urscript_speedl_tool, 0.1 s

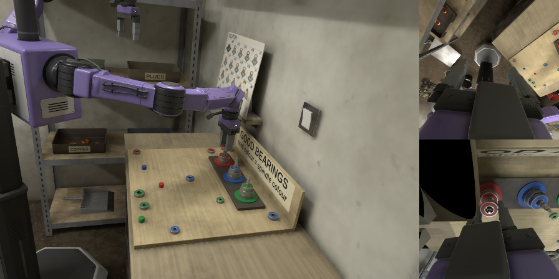R 122 517 1133, 0 100 0, 43 0 -90, 39. L -348 165 1439, 0 100 0, 78 0 -63, 94. Base. Camera 1481, 4 40 91, 99 -11 0

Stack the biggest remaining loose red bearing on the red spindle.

speedl(in_tool([-0.001, 0.000, 0.055, 0.00, -0.03, 0.09]), a=5) # right
rq_move(180) # right
speedl(in_tool([0.000, 0.000, 0.000, 0.00, 0.00, 0.00]), a=5) # left
rq_move(0) # left
set_base([0.000, 0.000, 0.00])
